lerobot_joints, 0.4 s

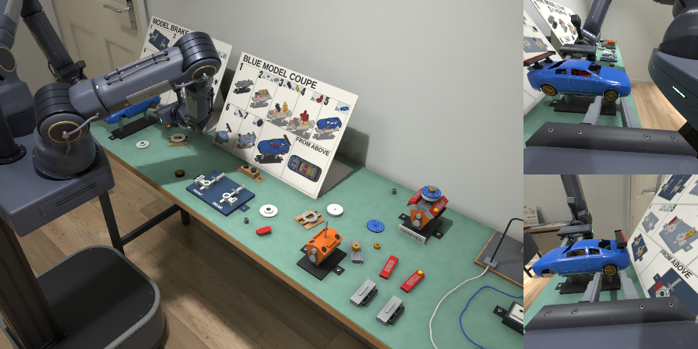R joints 25 63 16 103 55 49 25, 437 -18 70, 1 97 -26, 100 -1 -1, 33. L joints 37 53 6 120 50 55 10, 322 103 71, -1 -96 -27, -100 1 0, 33. Torso joints 536. Base. Camera -296 -1135 807, 59 52 -62, 67 -75 1
{"right_j1.pos": 25.1, "right_j2.pos": 62.8, "right_j3.pos": 15.6, "right_j4.pos": 102.6, "right_j5.pos": 55.1, "right_j6.pos": 49.3, "right_j7.pos": 25.4, "right_grip.pos": 30, "left_j1.pos": 36.8, "left_j2.pos": 53.2, "left_j3.pos": 5.7, "left_j4.pos": 119.9, "left_j5.pos": 49.8, "left_j6.pos": 55.1, "left_j7.pos": 10.1, "left_grip.pos": 30, "t1.pos": 536.1, "forward.pos": 0.0, "left.pos": 0.0, "turn_left.pos": 0.0}

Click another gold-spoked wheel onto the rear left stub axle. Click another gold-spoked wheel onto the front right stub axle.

{"right_j1.pos": 25.1, "right_j2.pos": 62.7, "right_j3.pos": 15.6, "right_j4.pos": 102.7, "right_j5.pos": 55.1, "right_j6.pos": 49.4, "right_j7.pos": 25.5, "right_grip.pos": 6, "left_j1.pos": 36.9, "left_j2.pos": 53.3, "left_j3.pos": 5.6, "left_j4.pos": 119.7, "left_j5.pos": 49.6, "left_j6.pos": 55.3, "left_j7.pos": 10.2, "left_grip.pos": 6, "t1.pos": 536.1, "forward.pos": 0.0, "left.pos": 0.2, "turn_left.pos": 0.0}
